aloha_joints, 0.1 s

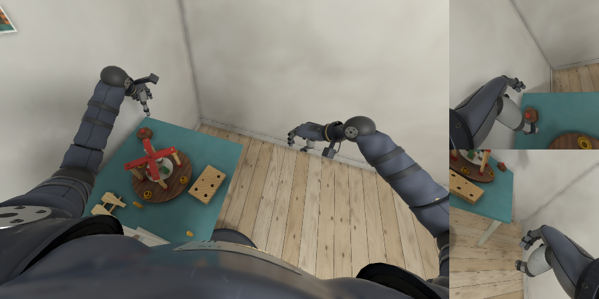R joints 31 50 -40 103 68 -59 -23, 520 -219 198, 5 -3 -100, 58 81 1, 30, tips 15 25 124, 24 69 125, 7 70 126, -9 40 65, -21 39 60. L joints 28 38 -9 92 25 -81 28, 601 416 250, 0 -1 -100, -93 -36 0, 86, tips 15 4 124, 24 -97 126, 6 -97 125, -10 -40 66, -21 -39 59. Torso joints 815. Base. Camera 118 11 752, 52 8 -85, 15 -99 0
[0.489, 0.666, -0.155, 1.606, 0.430, -1.416, 0.481, 0.90, 0.015, 0.004, 0.124, 0.024, -0.097, 0.126, 0.006, -0.097, 0.125, -0.010, -0.040, 0.066, -0.021, -0.039, 0.059, 0.542, 0.877, -0.695, 1.792, 1.187, -1.033, -0.405, 0.31, 0.015, 0.025, 0.124, 0.024, 0.069, 0.125, 0.007, 0.070, 0.126, -0.009, 0.040, 0.065, -0.021, 0.039, 0.060, 0.815, 0.000, 0.000, 0.000]

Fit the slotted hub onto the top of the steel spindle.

[0.443, 0.676, -0.123, 1.517, 0.385, -1.332, 0.513, 0.89, 0.015, 0.004, 0.124, 0.024, -0.097, 0.126, 0.006, -0.097, 0.125, -0.010, -0.040, 0.066, -0.021, -0.039, 0.059, 0.542, 0.877, -0.695, 1.792, 1.186, -1.033, -0.405, 0.31, 0.015, 0.024, 0.125, 0.024, 0.069, 0.125, 0.007, 0.070, 0.126, -0.009, 0.040, 0.066, -0.021, 0.039, 0.060, 0.815, 0.000, 0.000, 0.000]
